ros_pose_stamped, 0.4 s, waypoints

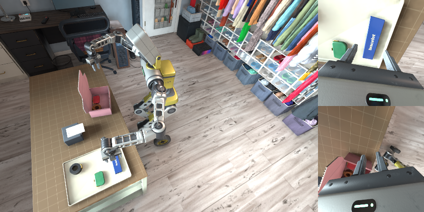R 476 -248 185, 0 0 -100, -76 -65 0, 29. L 415 531 87, 0 0 -100, -99 -16 0, 75. Base. Camera 284 917 1104, -20 -57 -80, -97 25 6
right_pose: {position: {x: 0.4760, y: -0.2477, z: 0.1852}, orientation: {x: -0.907, y: 0.421, z: 0.000, w: 0.002}}
right_gripper: {position: 0.0295}
left_pose: {position: {x: 0.4149, y: 0.5314, z: 0.0872}, orientation: {x: 0.761, y: -0.649, z: 0.002, w: 0.001}}
left_gripper: {position: 0.0754}
base: {forward: 0.0000, left: 0.0000, turn_left: 0.000}

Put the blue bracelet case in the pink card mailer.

left_pose: {position: {x: 0.4131, y: 0.5314, z: 0.0773}, orientation: {x: 0.762, y: -0.648, z: 0.002, w: 0.000}}
base: {forward: 0.0000, left: 0.0001, turn_left: 0.000}
